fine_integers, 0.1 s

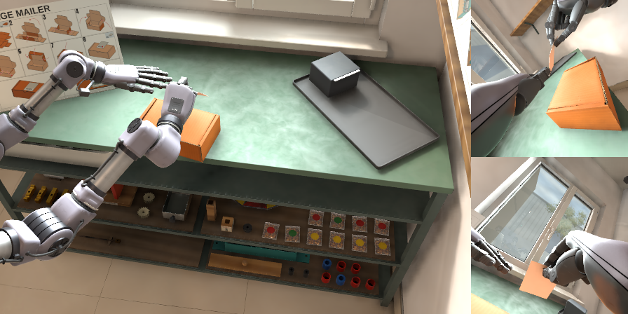R 787 -35 995, 66 55 -52, 46 25 85, 0, tips 15 42 124, 21 52 125, 5 55 124, -12 43 56, -28 40 50. L 741 118 891, 30 -22 -93, -79 49 -37, 28, tips 56 -104 74, 30 -140 101, 5 -153 103, -20 -144 98, -44 -122 85. Base. Camera 254 -883 1866, 42 50 -76, 75 -66 -2
78705,-3470,99502,11621,21632,12823,0,1482,4193,12357,2088,5236,12512,500,5486,12402,-1177,4283,5570,-2781,4044,5049,74110,11849,89145,-14177,25778,-5174,2759,5588,-10388,7440,2986,-13992,10121,500,-15300,10302,-2005,-14418,9780,-4429,-12215,8543,0,0,0

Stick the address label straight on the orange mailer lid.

78792,-3549,99547,11615,21628,12815,0,1653,5037,12060,1991,4583,12248,500,5184,12216,-1156,4203,5616,-2760,4051,5042,74221,11758,89204,-14178,25777,-5195,2789,5640,-10337,7404,2984,-14281,9734,500,-15384,10239,-2048,-14412,9786,-4392,-12168,8596,-1100,1954,-194
